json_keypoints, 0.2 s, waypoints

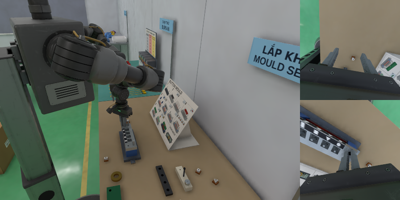R 350 52 91, 2 0 -100, -39 92 -1, 8. L 440 275 143, 0 0 -100, 93 -37 0, 68. Base. Camera -54 -774 728, 52 72 -46, 81 -59 0
{"right": {"points": [348.3, 52.3, 211.1, 355.6, 39.6, 91.2, 344.7, 65.1, 91.0]}, "left": {"points": [440.2, 275.2, 263.1, 481.2, 258.9, 143.2, 399.4, 291.4, 143.1]}, "base": [0.0, 0.0, 0.000]}

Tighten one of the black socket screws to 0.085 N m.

{"right": {"points": [349.1, 52.4, 212.0, 357.3, 35.5, 92.0, 342.9, 69.4, 91.9]}, "left": {"points": [439.8, 275.6, 262.9, 480.6, 258.9, 142.9, 398.7, 291.0, 142.9]}, "base": [-0.1, 0.0, 0.000]}
